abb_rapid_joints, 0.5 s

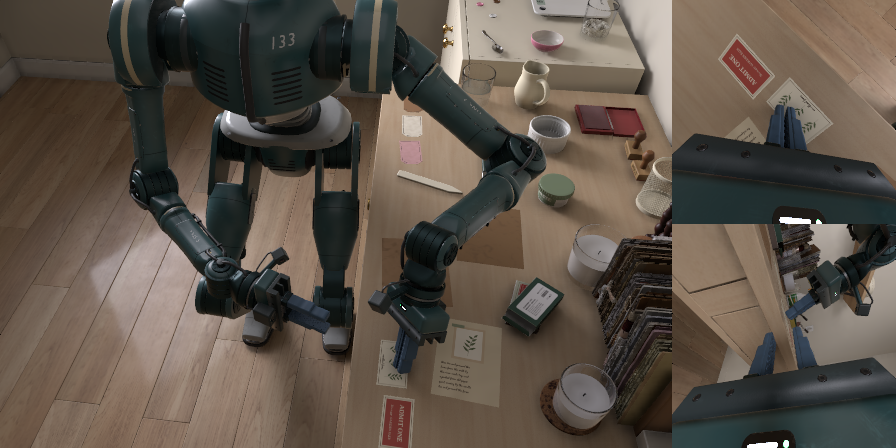R joints 15 5 -45 85 -81 25 5, 432 161 1, 35 94 0, 0 0 100, 25. L joints 34 56 -37 106 -124 75 -26, 507 303 17, 42 -11 -90, -80 -51 -31, 3. Torso joints 280. Camera 988 262 830, -69 -9 -72, -12 99 -1
T_ROB_R: MoveAbsJ [14.5,4.7,-45.4,85.2,-80.9,25.0,4.8], vmax, fine, tool0;
T_ROB_R: g_MoveTo 25.5;
T_ROB_L: MoveAbsJ [34.2,56.2,-36.9,106.5,-124.2,75.4,-25.7], vmax, fine, tool0;
T_ROB_L: g_MoveTo 3.2;
Set_torso [280.4];

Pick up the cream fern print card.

T_ROB_R: MoveAbsJ [15.2,4.2,-45.2,84.0,-80.4,25.6,4.5], vmax, fine, tool0;
T_ROB_L: MoveAbsJ [35.8,49.3,-41.2,111.3,-130.9,80.4,-16.6], vmax, fine, tool0;
T_ROB_L: g_MoveTo 7.1;
